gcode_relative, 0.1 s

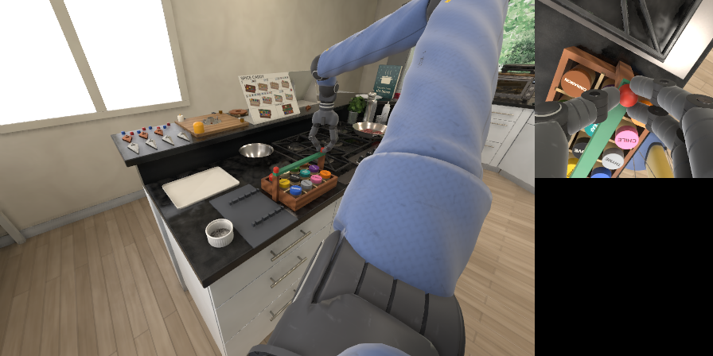R 347 -997 155, -3 -1 -100, -100 -9 3, 7, tips 0 -15 175, 15 16 177, -15 14 176. Base. Head -59 31. Camera 99 -88 544, 44 -73 -52, -86 -52 0

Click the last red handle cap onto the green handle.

G91 G1 X-0.2 Y0.2 Z-0.6 A0.0 B0.0 C0.0 S0.0
M100 (thumb) 0.0 -6.7 2.6
M100 (index) 0.0 5.6 1.6
M100 (middle) 0.0 5.1 1.6
